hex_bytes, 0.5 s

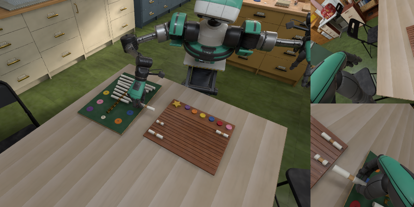R -61 673 679, 10 98 16, -48 19 -86, 10, tips 14 33 124, 24 58 126, 6 59 125, -10 43 56, -22 42 51. L 602 442 625, 0 100 0, 8 0 100, 96, tips 15 12 123, 21 -106 124, 4 -106 125, -13 -107 122, -28 -104 102. Base. Camera 760, 1 70 71, 100 -2 0

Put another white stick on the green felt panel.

2258448599158137D1FFF800800800800800800800800800800800800800800800800800800800800800000800800800800800800800800800800800800800800800800800800
